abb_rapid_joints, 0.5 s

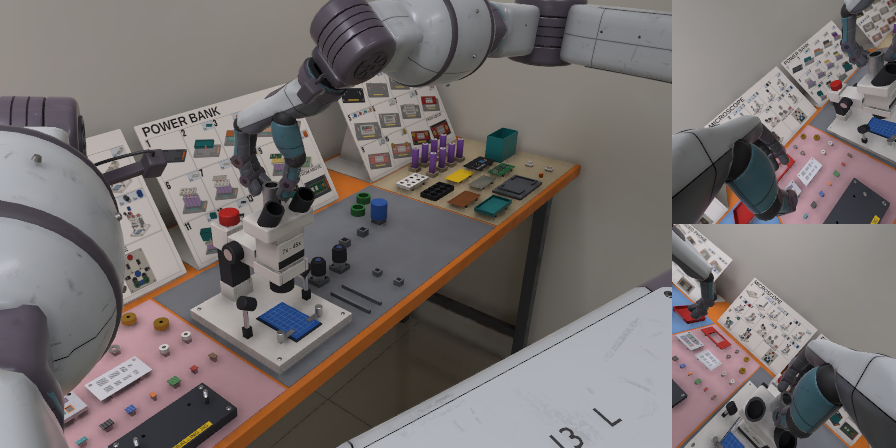R joints 118 21 -84 108 51 -86 74, 718 133 262, 6 -2 -100, 98 21 6, 23, tips 21 37 153, 30 81 154, 6 79 154. L joints 97 75 -64 107 79 -60 12, 725 419 225, 0 0 -100, -94 33 0, 42, tips 21 -27 153, 30 -89 155, 6 -89 154. Torso joints 406. Base. Camera 129 645 608, 59 -66 -47, -75 -66 -2
T_ROB_R: MoveAbsJ [118.3,20.6,-84.5,107.9,51.0,-85.9,74.3], vmax, fine, tool0;
T_ROB_R: g_MoveTo 23.0;
T_ROB_R: Set_thumb [21.5,37.0,152.7];
T_ROB_R: Set_index [30.2,81.3,154.4];
T_ROB_R: Set_middle [5.8,79.4,154.3];
T_ROB_L: MoveAbsJ [97.4,75.3,-63.6,106.9,78.7,-59.9,12.3], vmax, fine, tool0;
T_ROB_L: g_MoveTo 41.7;
T_ROB_L: Set_thumb [21.1,-26.8,153.0];
T_ROB_L: Set_index [30.1,-88.9,154.6];
T_ROB_L: Set_middle [6.0,-88.9,154.3];
Set_torso [405.8];
Set_base [0.0,0.0,0.0];

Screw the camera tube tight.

T_ROB_R: MoveAbsJ [117.5,27.6,-83.2,102.6,76.8,-58.2,16.2], vmax, fine, tool0;
T_ROB_R: g_MoveTo 23.8;
T_ROB_R: Set_thumb [21.5,36.4,152.7];
T_ROB_R: Set_index [30.2,81.0,154.4];
T_ROB_R: Set_middle [5.8,80.0,154.3];
T_ROB_L: MoveAbsJ [97.4,75.2,-63.7,106.8,78.6,-60.0,12.3], vmax, fine, tool0;
T_ROB_L: g_MoveTo 41.9;
T_ROB_L: Set_thumb [21.0,-27.0,153.0];
